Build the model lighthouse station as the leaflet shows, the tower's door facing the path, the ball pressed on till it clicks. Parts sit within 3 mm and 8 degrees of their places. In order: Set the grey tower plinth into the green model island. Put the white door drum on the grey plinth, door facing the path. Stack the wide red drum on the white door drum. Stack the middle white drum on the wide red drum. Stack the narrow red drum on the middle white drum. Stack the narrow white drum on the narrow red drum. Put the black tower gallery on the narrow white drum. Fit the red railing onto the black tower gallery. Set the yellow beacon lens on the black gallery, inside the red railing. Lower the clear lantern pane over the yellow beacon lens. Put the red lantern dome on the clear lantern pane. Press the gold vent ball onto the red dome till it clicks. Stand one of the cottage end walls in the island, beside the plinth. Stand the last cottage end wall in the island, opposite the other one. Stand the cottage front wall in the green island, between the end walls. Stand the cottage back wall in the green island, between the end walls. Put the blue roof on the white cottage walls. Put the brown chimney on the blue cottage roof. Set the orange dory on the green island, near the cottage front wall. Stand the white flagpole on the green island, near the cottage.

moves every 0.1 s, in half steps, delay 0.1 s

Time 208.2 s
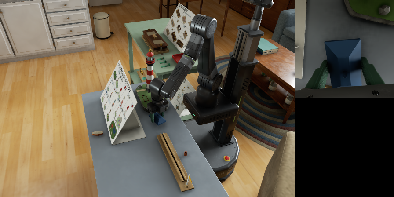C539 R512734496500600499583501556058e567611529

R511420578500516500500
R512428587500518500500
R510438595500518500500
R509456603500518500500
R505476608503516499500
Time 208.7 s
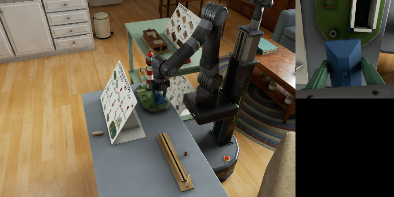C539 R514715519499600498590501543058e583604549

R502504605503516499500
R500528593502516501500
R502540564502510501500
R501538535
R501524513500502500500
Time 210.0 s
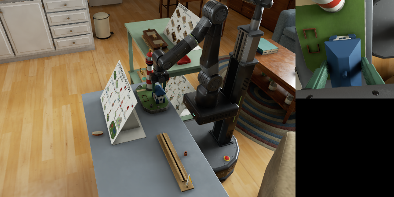C539 R515722542500600499595501531058e585603554

hold
R500498500
hold
R500504500
R499512502
R499514502
R500512500
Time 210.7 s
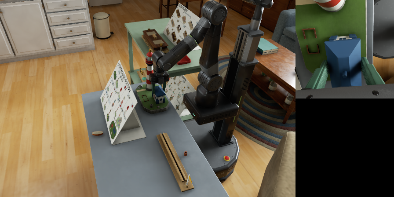C539 R515724542500600499595500531058e584603554

R502512501
R502510501
R500508500
hold
hold
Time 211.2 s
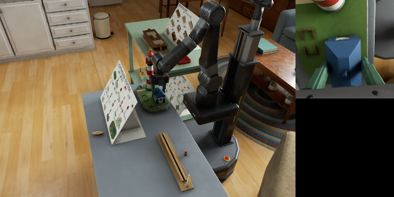C539 R515726542500600499595500531058e581604553

R500502500500498500516
hold
R500502500500500500500
hold
hold
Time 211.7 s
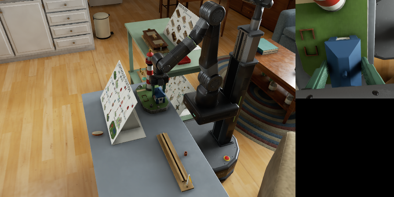C539 R515726542500600499595500531066e581604552

hold
R502498501
hold
hold
hold
R500478500
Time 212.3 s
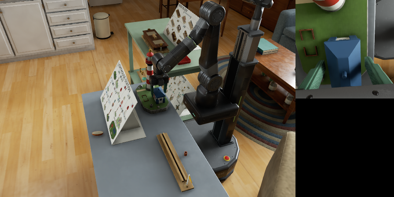C539 R515726542500600499595500531074e581604552

R501456498
R502442494
R505440487
R513456462
R523480434
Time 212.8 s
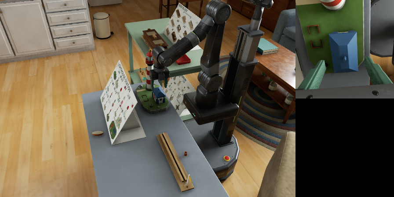C539 R516714540500600499595500531074e589603556

R530504411
R533518399500502500500
R535524393
R534524391498502499460
R533522390498500499460
